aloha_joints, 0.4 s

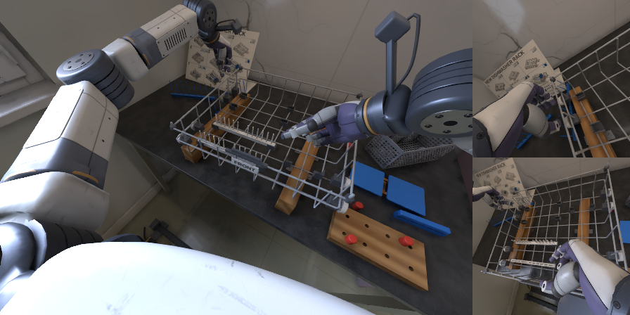R joints 85 47 -62 133 83 -76 128, 415 -18 259, -14 81 -57, 84 -20 -50, 27, tips 16 18 125, 15 76 126, 7 43 74, -10 40 66, -21 39 60. L joints 96 33 -82 57 76 -67 20, 762 258 210, 0 -1 -100, -100 9 0, 31, tips 15 -24 124, 22 -70 126, 4 -70 126, -12 -70 122, -28 -72 109. Torso joints 567. Base. Camera 122 22 512, 59 17 -79, 28 -96 0
[1.667, 0.571, -1.426, 0.992, 1.318, -1.164, 0.355, 0.32, 0.015, -0.024, 0.124, 0.022, -0.070, 0.126, 0.004, -0.070, 0.126, -0.012, -0.070, 0.122, -0.028, -0.072, 0.109, 1.488, 0.819, -1.080, 2.313, 1.440, -1.318, 2.234, 0.28, 0.016, 0.018, 0.125, 0.015, 0.076, 0.126, 0.007, 0.043, 0.074, -0.010, 0.040, 0.066, -0.021, 0.039, 0.060, 0.567, 0.000, 0.000, 0.000]

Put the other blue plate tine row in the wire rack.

[1.724, 0.703, -1.449, 1.012, 1.347, -1.212, 0.343, 0.32, 0.015, -0.024, 0.125, 0.021, -0.069, 0.126, 0.004, -0.070, 0.126, -0.013, -0.070, 0.122, -0.028, -0.073, 0.110, 1.496, 0.815, -1.076, 2.307, 1.450, -1.324, 2.234, 0.28, 0.015, 0.018, 0.125, 0.015, 0.077, 0.126, 0.007, 0.043, 0.074, -0.010, 0.040, 0.066, -0.021, 0.039, 0.060, 0.564, 0.000, 0.000, 0.000]
